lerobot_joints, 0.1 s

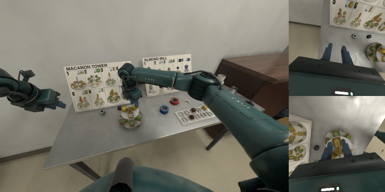R joints 85 10 -86 74 -101 95 118, 521 -24 113, 6 -10 -99, -82 -57 1, 30. L joints 56 67 -42 119 -113 90 43, 477 317 194, 47 -1 -88, 0 -100 1, 30. Torso joints 345. Base. Camera 114 -14 503, 76 -13 -63, -17 -99 0
{"right_j1.pos": 84.9, "right_j2.pos": 10.0, "right_j3.pos": -86.2, "right_j4.pos": 74.0, "right_j5.pos": -101.4, "right_j6.pos": 95.1, "right_j7.pos": 118.5, "right_grip.pos": 27, "left_j1.pos": 56.1, "left_j2.pos": 66.7, "left_j3.pos": -42.4, "left_j4.pos": 119.2, "left_j5.pos": -113.4, "left_j6.pos": 89.6, "left_j7.pos": 43.0, "left_grip.pos": 27, "t1.pos": 344.9, "forward.pos": 0.0, "left.pos": 0.0, "turn_left.pos": 0.0}

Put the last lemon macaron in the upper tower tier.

{"right_j1.pos": 86.0, "right_j2.pos": 14.9, "right_j3.pos": -85.9, "right_j4.pos": 79.4, "right_j5.pos": -101.5, "right_j6.pos": 95.6, "right_j7.pos": 115.8, "right_grip.pos": 27, "left_j1.pos": 56.2, "left_j2.pos": 66.6, "left_j3.pos": -42.4, "left_j4.pos": 119.2, "left_j5.pos": -113.5, "left_j6.pos": 89.7, "left_j7.pos": 43.1, "left_grip.pos": 27, "t1.pos": 344.8, "forward.pos": 0.0, "left.pos": 0.0, "turn_left.pos": 0.0}
